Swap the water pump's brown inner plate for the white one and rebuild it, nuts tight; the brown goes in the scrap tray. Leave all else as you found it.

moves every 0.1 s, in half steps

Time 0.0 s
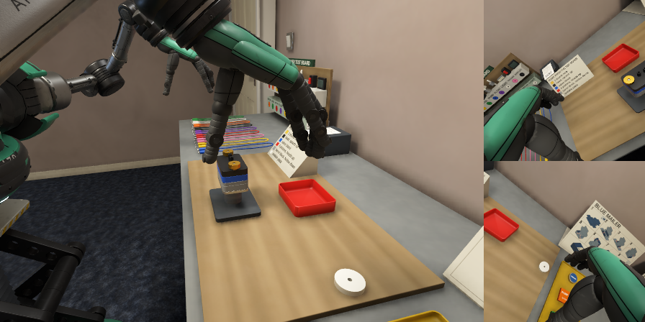C523 R505533323499600500597501522096t515488623i521606624m504606625r487607622l472604602e443530257 L464529435501600500402501479096t515512623i521394624m504394625r488393622l472396602e386523481

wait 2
Ri501500500r500489501l500498501
Ri502500500m501500500r500458494l502476507
Rm502500500r502436467l506446496
Rm502500500r503448447l507438468
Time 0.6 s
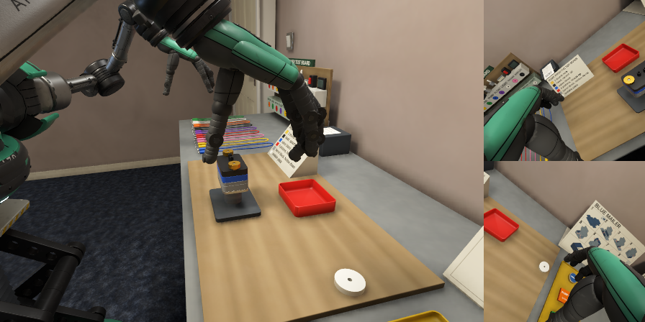C523 R505533323499600500597501522096t515488623i522605624m504606625r487579621l473590608e443530257 L464529435501600500402501479096t515512623i521394624m504394625r488393622l472396602e386523481

Ri501500500r502475456l504461454
Rl502488462
hold
Ri500498501r500501495l501501494
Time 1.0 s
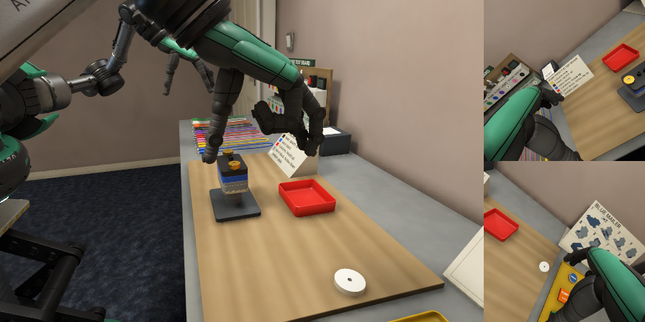C523 R505533323499600500597501522096t515488623i524605624m506606625r490539571l478539563e443530257 L464529435501600500402501479096t515512623i521394624m504394625r488393622l472396602e386523481

R496502513t500506501i500491501m500494500l500500498 L497500509
R493508534500498500500t500511501i500486501m500488500 L494500524
R486514564500496500500t500511501i500488500m500488500 L489500547
R481520590500494500500t500513500i500490499m500488500 L484500567
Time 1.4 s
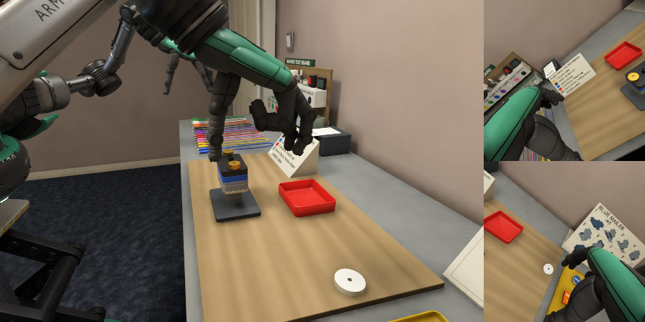C523 R504534330499600500597501524082t515497624i524592626m506596625r490540567l478539560e446530260 L463529440501600500402501479096t515512623i521394624m504394625r488393622l472396602e382524482

R479524607499492499500t500513500i500489500m500488500 L483500577
R479526610499492499500t500513500i500488500m500488500 L481498578
R478526608500492500500t500513500i500487500m500488500e535502568 L482498568
R478526608500494500500t500511500i500488500m500488500e530500570 L487498551
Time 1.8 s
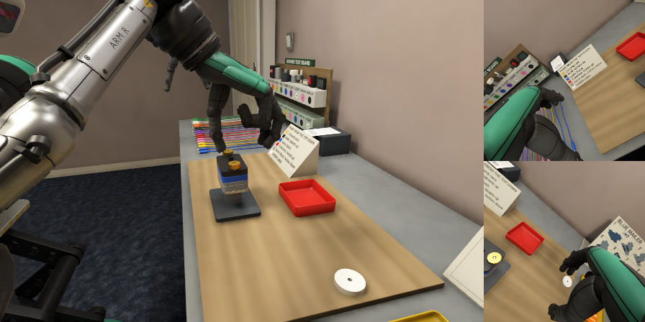C523 R499540352499600499596501529053t515512624i523578625m506582625r490540567l478539560e454532273 L459529455501600500402501479096t515512623i521394624m504394625r488393622l472396602e371525485

R478526608501494499500t500510500i500488500m500488500e528502576 L491500530
R479526607501492499500t500509500i500488500m500488500e524504577 L496500513
R482522593t500509500i500488500m500488500e518504569
R485516571500496500500t500510500i500495500m500488500e512502555
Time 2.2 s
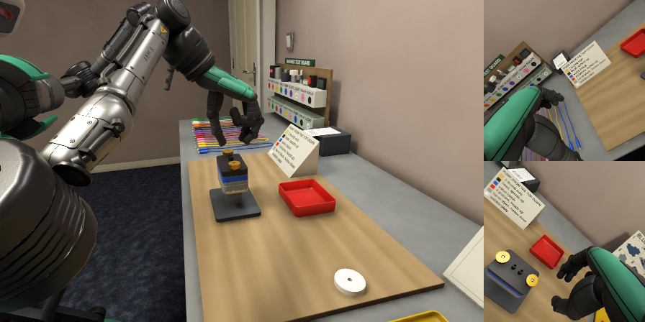C523 R495545374500600499594500533026t515524624i524563626m506567626r490540567l478539560e459532289 L458529459501600500402501479096t515512623i521394624m504394625r488393622l472396602e368524485

R490510543t500510500i500494500m500494500e505500532
R496504516501498499500t500507500i500499500
Rt500503499i500495499m500497499r500500499l501500499
Rt500501500i500499500m500498500l501500500
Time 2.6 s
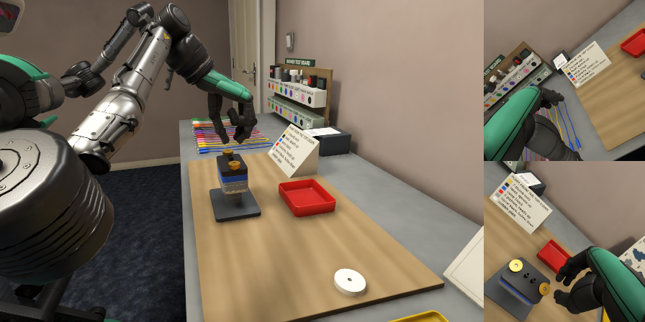C523 R494546380500600500594500535011t515533624i524559625m506560625r490540566l479539560e460532293 L458529459501600500402501479096t515512623i521394624m504394625r488393622l472396602e368524485

Rt500503499i500498499m500498499
Rt501509498i499496499m500497499r500500498l500500498
R499502501t500501500i500499500m500499500r500501500l500500501
R499518510t500504499i500498500m500497499r500500499l500500499
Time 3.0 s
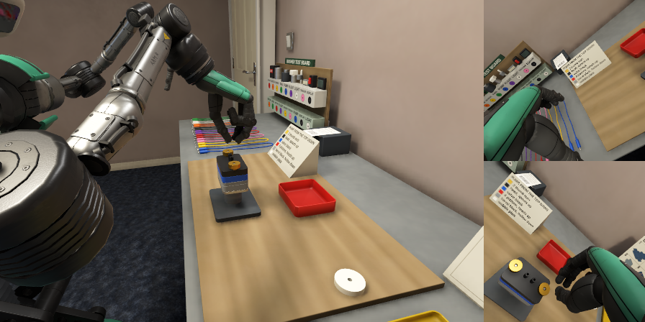C523 R494547380500600500594500535002t516539623i523555625m506557625r490540565l479539558e460532293 L458529459501600500402501479096t515512623i521394624m504394625r488393622l472396602e368524485

R499534516t499497502i501503501m500501501r500500501l500500501
R502544513
R502542504500510500500
R500526500501550501500t500499500i500501500
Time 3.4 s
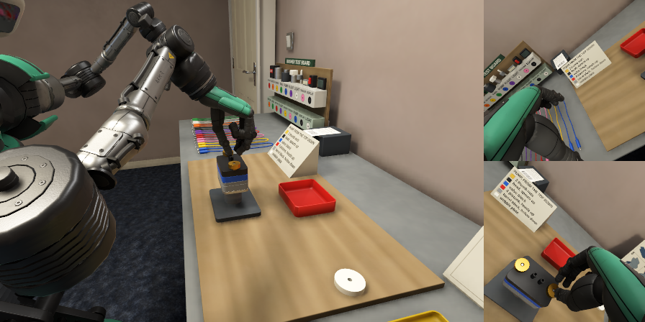C523 R494555382500600500595500532007t515536625i524558625m506557625r490540566l479539559e459536294 L458529459501600500402501479096t515512623i521394624m504394625r488393622l472396602e368524485

R497508500501588501500e508472562
R496498504500608500500e508432576
R497496503499612499500e501408581
R499498501499614499500e487388584
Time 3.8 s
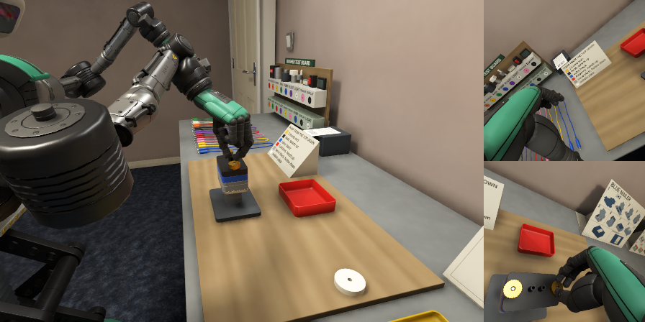C523 R494556382499600501593501463007t515536624i524558625m506557625r490540566l478539559e461525308 L458529459500600500402500479096t515512623i521394624m504394625r488393622l472396602e368525485

R500496500499604499500e474388580
R500492497501564499500
R500494497500524500500e491476516
hold
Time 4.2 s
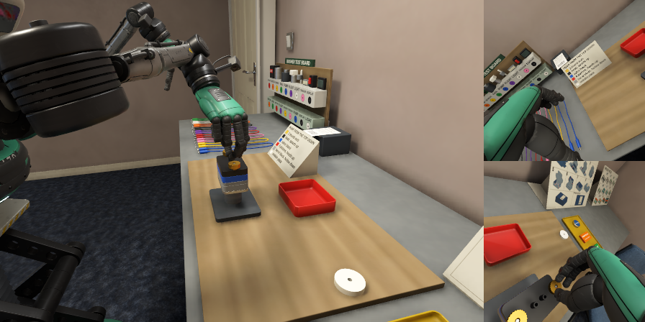C523 R494556382500600500565500424007t515536624i524558625m506557625r490540566l478539559e457511319 L458529459501600500402501479096t515512623i521394624m504394625r488393622l472396602e368524485

hold
R501508499
R504516496e501500496
R504524496e500496494
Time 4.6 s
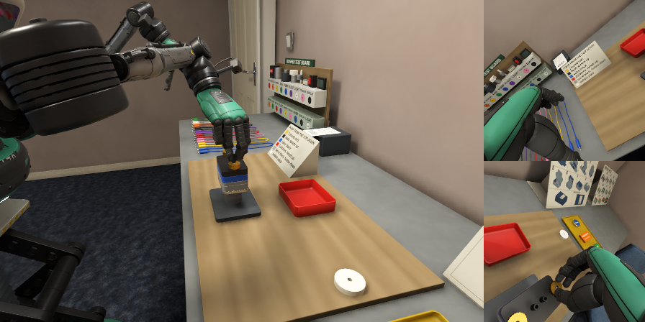C523 R494557382500600500565500424007t515536624i524558625m506557625r490540566l478539559e457510319 L458529459501600500402501479096t515512623i521394624m504394625r488393622l472396602e368524485

R503522497501492499500e500490489
R501514501501452499500e499470460
R500512503500410500500m501502501e502470428
R501512501499388501500t500501500
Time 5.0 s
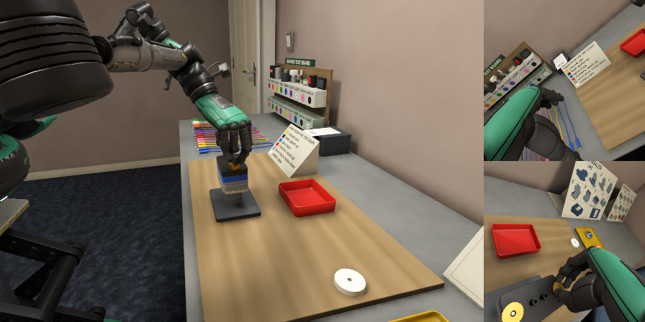C523 R495559381501600500585500447007t515535624i524558625m506556624r490540566l478539559e457505311 L458529459501600500402501479096t515512623i521394624m504394625r488393622l472396602e368524485

R500510500499384501500m501503502
R500510500499382501500
R500510500499382499500m500504503
R500510500499384499500
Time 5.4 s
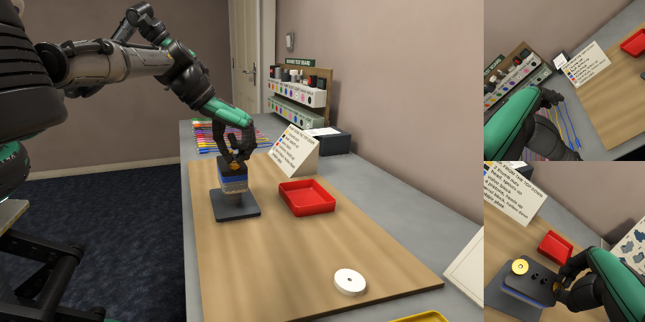C523 R494559382499600500596501528007t516535625i524558625m506556624r490540566l478539559e457509290 L458529459501600500402501479096t515512623i521394624m504394625r488393622l472396602e368525485

R500510500500388500500m500505503e491534434
R503512500500392500500t499501499
R503512500500396500500m501506503
R503512500500398500500t498502499
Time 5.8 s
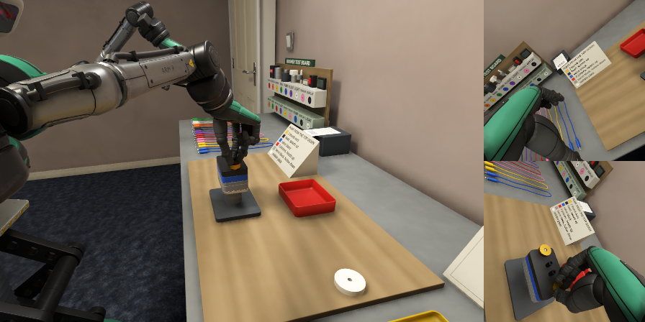C523 R494559382500600499557501582007t516535624i524558625m506555624r490540566l478539559e456516281 L458529459501600500402501479096t515512623i521394624m504394625r488393622l472396602e368525485

R503512500500398500500m501507504
R503512500500396500500m501508504
R503512500499390501500m501509504e518532572
R503512500499384501500t498502500e517518599
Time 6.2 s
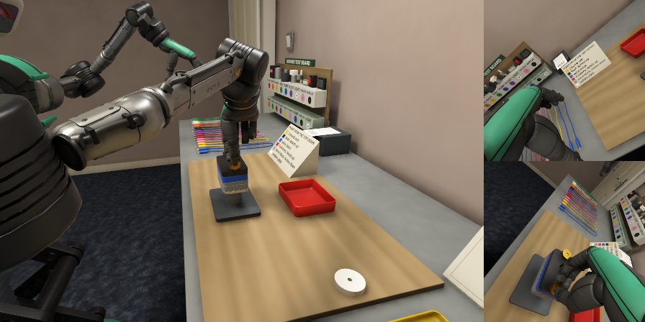C523 R494559381501600499477501597006t515536624i524558625m506555624r490540566l478539559e459524290 L458528459501600500402501479096t515512623i521394624m504394625r488393622l472396602e368524485

R501514501499382501500m500510505e511504620
R499508501500400503500m500511505e502492615
R499498501499442501500i499498500e498486572
R500490503m500512505
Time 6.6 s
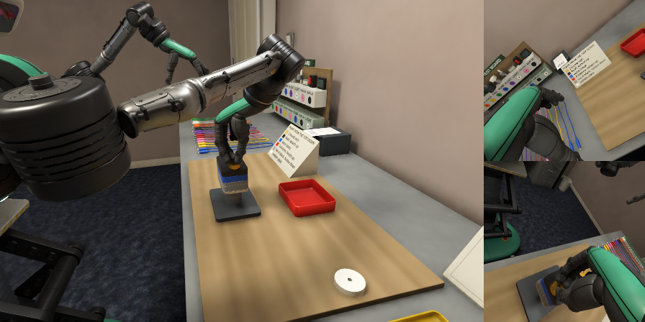C523 R494558381500600500423500564006t513537624i524558625m506557625r490540566l478539559e460522309 L458529459501600500402501479096t515512623i521394624m504394625r488393622l472396602e368524485

Rt501500500i500499500
R499496499t501499500m500500499
Ri500501500m500497498
Rt501499500i500501500m500494498
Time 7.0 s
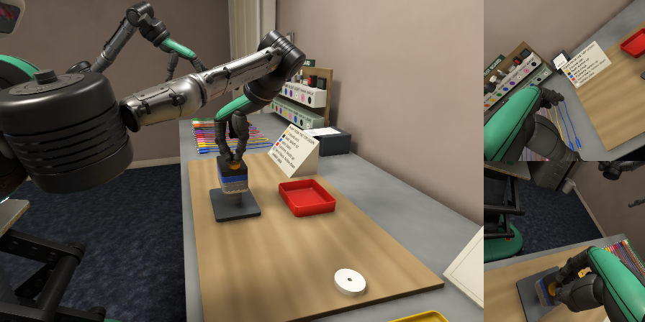C523 R494557382500600499422500562009t514537624i524557625m506564627r490540566l478539559e460521310 L458529459501600500402501479096t515512623i521394624m504394625r488393622l472396602e368525485

R500500500500516500500m500495498
R501500499500560500500m500496499
R500498497501598499500e496502384
R498496496503614500500
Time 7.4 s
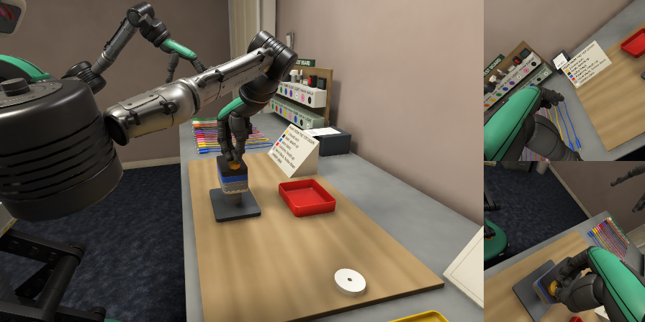C523 R495558382500600498450502587007t515536624i524558625m506558626r490540566l478539559e460522298 L459529459501600500402500479096t515512623i521394624m504394625r488393622l472396602e368524485

R496494499503614500500e480474399
R497498503503608500500
R499496504504602498500
R500498503503600500500e482450472
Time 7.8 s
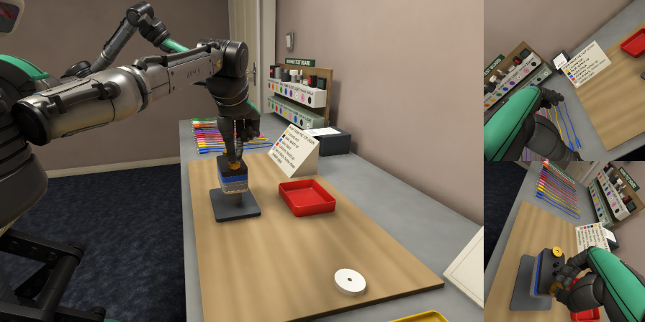C523 R494557382500600499517501598007t515536624i524558625m506558626r490540566l478539559e456516282 L458529459501600500402501479096t515512623i521394624m504394625r488393622l472396602e368524485

R499498501503600500500
R499498501503604500500
R500498503503608500500e499452545
R500498503500612500500
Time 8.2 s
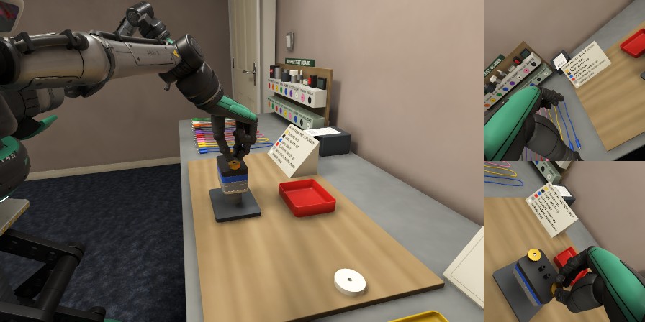C523 R494557382499600501584500554007t515536624i524558625m506558626r490540566l478539559e455505284 L458529459501600500402501479096t515512623i521394624m504394625r488393622l472396602e368524485

R501500501500614500500e504462586
R500500500500616500500
R501500499499618501500e499482609
R500500500499618501500
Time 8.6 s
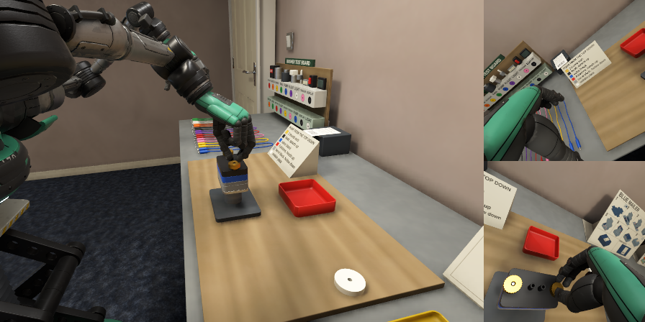C523 R495557382500600501599500485007t515536624i524558625m506558626r490540566l478539559e455500303 L458529459501600500402501479096t515512623i521394624m504394625r488393622l472396602e368525485

R499500499499616501500
R496508499499586501500e495518581
R497520497499542501500e498514540
R500520497499484501500e501498490
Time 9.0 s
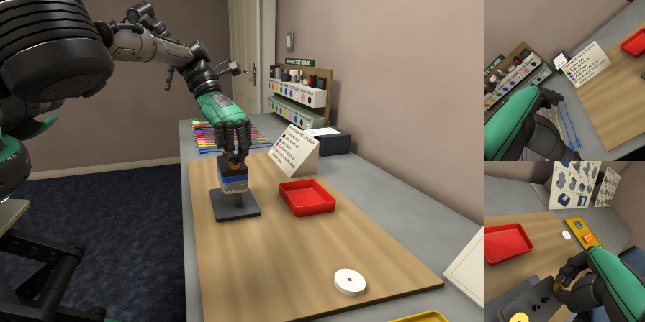C523 R495559381501600500565499424007t515536624i524558625m506557625r490540566l478539559e454502319 L458529459501600500402501479096t515512623i521394624m504394625r488393622l472396602e368524485

R499514499499428501500
R500512500499394501500
R501512499499384501500
R501512499497382500500e499508390
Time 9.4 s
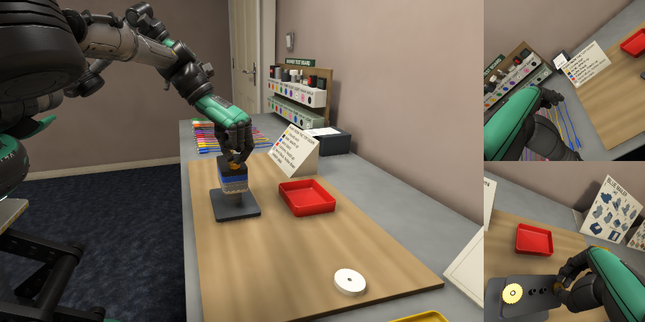C523 R495559382500600501595500468006t516536624i524558625m506557625r490540566l478539559e456501303 L458529459501600500402501479096t515512623i521394624m504394625r488393622l472396602e367524485

R500512497497382500500t498500501m500502501e497520398
R500512497497384500500m500502501e496534408
R501512496497386500500e496542422
R501514496500390500500e498546443
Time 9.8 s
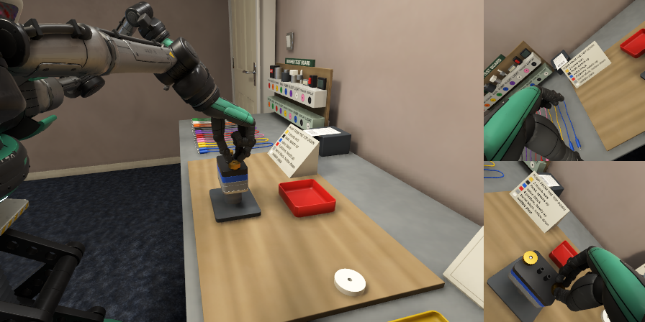C523 R494559382500600499583501556007t516536625i524558625m506558626r490540566l478539559e455505285 L458529459501600500402501479096t515512623i521394624m504394625r488393622l472396602e368524485

R504514496500396500500t497499500
R504514496500400500500
R504514496500400500500t496499499e516570507
R504514498500398500500e519570529
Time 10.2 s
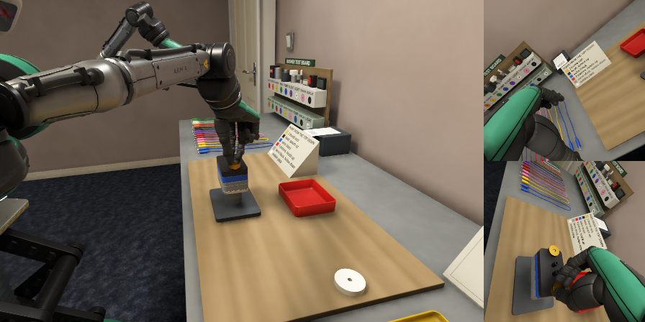C523 R493559382500600499533501594007t517536625i524558625m506558626r490540566l478539559e456516282 L458529459501600500402501479096t515512623i521394624m504394625r488393622l472396602e367524485

R503514497500394500500e522556556
R503514497500388500500m500501500e519536579
R501514499500382503500t496499500e516520606
R499512499500384503500t498500500m501501501e509508621
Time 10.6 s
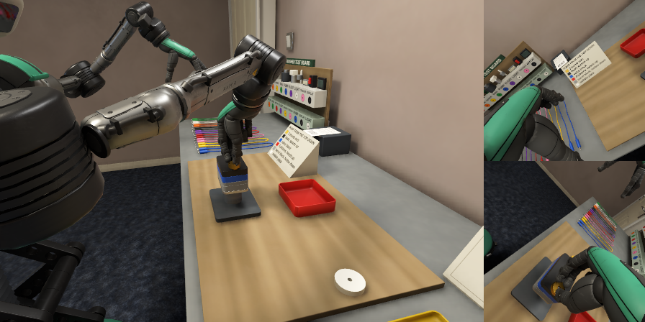C523 R494559381501600500449501586006t514536624i524558625m506556623r490540566l478539559e460523297 L458529459501600500402501479096t515512623i521394624m504394625r488393622l472396602e368525485

R499500499500418503500t501503499i500498499m500502501
R499490499500466500500t502509497i499495498m500499500r500500498l500500498
R499488499500528500500t503516495i499492497m500496498r500500497l501500497
R499488499501580499500t502513496i499494498e499500405
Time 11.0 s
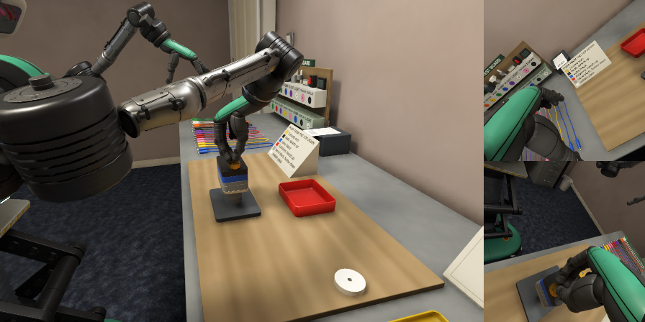C523 R494558381500600500424501565001t515540623i523555624m506556624r490540565l478539558e461523306 L459529459500600500402500479096t515512623i521394624m504394625r488393622l472396602e368525485

R500496497503608500500t501508497i499496499r500500497l501501497e491494381
R500496500503614500500t500491503i500504502m500504503r500500502l500500502
R500498503503610500500r500500502
R500498503503606500500l500499504e480462440
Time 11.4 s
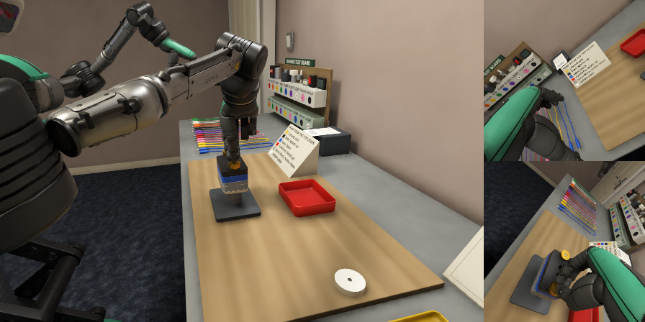C523 R494557381500600499498501600002t515540623i523556625m506557625r490540564l479539558e458520285 L458529459501600500402501479096t515512623i521394624m504394625r488393622l472396602e368524485

R500498503503602500500r500500502l500500502
R499498501503600500500
R499498501503602500500e490448507
R500498503503606500500
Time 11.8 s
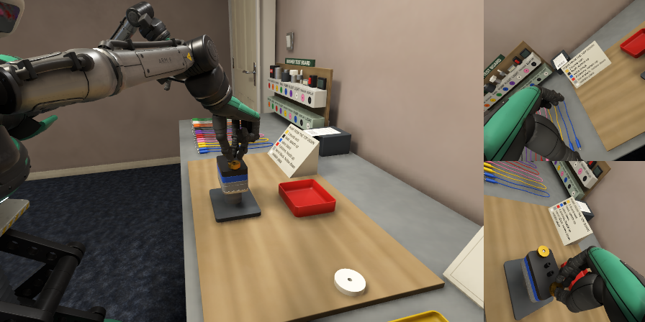C523 R494557381500600499566501576006t515536624i523557626m506558626r490540566l479539560e455510281 L458529459501600500402501479096t515512623i521394624m504394625r488393622l472396602e368524485

R502498504503610500500
R501500501501614501500e504460575
R501500501500616500500
R500500500500616500500e500472608
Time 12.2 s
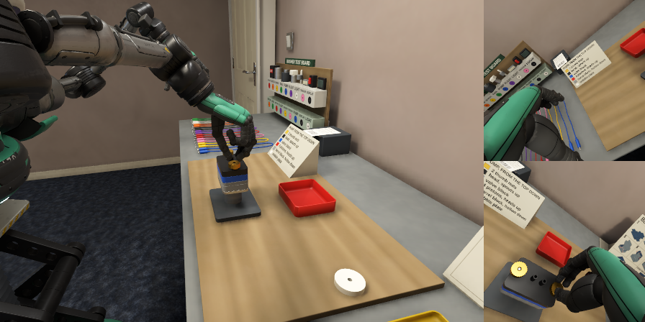C523 R494557382500600501600500505006t515536624i523557626m506558626r490540566l479539560e455502295 L458529459500600500402500479096t515512623i521394624m504394625r488393622l472396602e368525485

R500500500499616501500e495480613
R499500499499616501500
R497504500499606501500e490510601
R499514499499566501500
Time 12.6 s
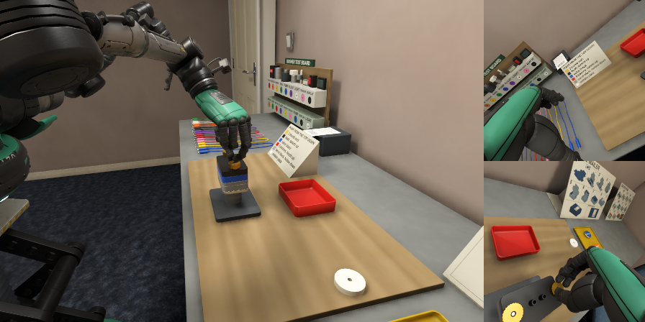C523 R495557382501600501573500432006t515536624i523557626m506558626r490540566l479539560e454500316 L458529459501600500402501479096t515512623i521394624m504394625r488393622l472396602e368524485

R500522497499514501500
R501516496499454501500
R499512499499408501500
R500510500499388501500t499500500m500503502
